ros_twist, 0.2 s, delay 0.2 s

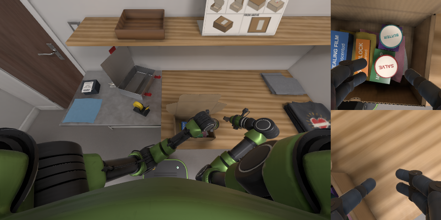R 388 -427 139, 37 -21 -91, -50 -87 0, 29, tips 0 -24 146, 12 23 147, -12 23 147. L 366 -250 114, 26 0 -97, 0 -100 0, 56, tips 0 37 146, 12 -36 146, -12 -36 146. Base. Head 0 60. Camera 99 -2 802, 50 0 -87, 0 -100 0

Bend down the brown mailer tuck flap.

right_twist: {linear: {x: 0.000, y: 0.001, z: 0.028}, angular: {x: 0.00, y: 0.00, z: 0.00}}
right_gripper: {position: 0.029}
right_thumb: {thumb_x: 0.000, thumb_y: 0.000, thumb_z: 0.000}
right_index: {index_x: 0.000, index_y: 0.000, index_z: 0.000}
right_middle: {middle_x: 0.000, middle_y: 0.000, middle_z: 0.000}
left_twist: {linear: {x: 0.000, y: 0.000, z: 0.000}, angular: {x: 0.00, y: 0.00, z: 0.00}}
left_gripper: {position: 0.056}
left_thumb: {thumb_x: 0.000, thumb_y: 0.000, thumb_z: 0.000}
left_index: {index_x: 0.000, index_y: 0.000, index_z: 0.000}
left_middle: {middle_x: 0.000, middle_y: 0.000, middle_z: 0.000}
cmd_vel: {linear: {x: 0.000, y: 0.000}, angular: {z: 0.00}}
head: {pan: 0.00, tilt: 0.00}
